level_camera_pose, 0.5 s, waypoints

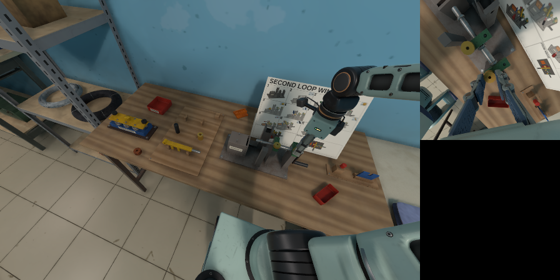R 341 485 324, 1 100 0, 65 0 76, 26. Base. Camera 641, 0 80 60, 100 0 0
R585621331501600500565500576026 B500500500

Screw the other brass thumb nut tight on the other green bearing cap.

R585621332501600501597500476000
